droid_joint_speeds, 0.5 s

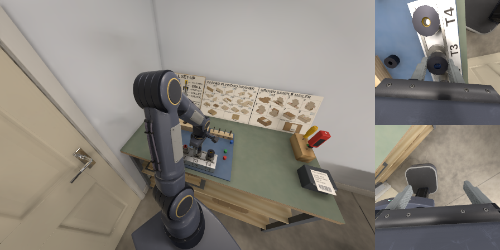R joints 9 4 14 94 -21 85 8, 391 -279 1197, 0 0 -100, 0 -100 0, 110. L joints 8 11 -21 122 -21 40 -86, 320 369 977, 0 0 -100, -96 -29 0, 41. Torso joints 581. Base. Head 54 45. Camera 20 66 1598, 42 57 -71, 80 -59 0

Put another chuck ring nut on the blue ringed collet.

[0.00, 0.00, 0.00, 0.00, 0.00, 0.00, 0.00, 0.00, 0.23, -0.01, 0.25, 0.00, -0.08, 0.02, -1.60, 0.49, 0.000, 0.000, 0.000, 0.000, 0.00, 0.00]
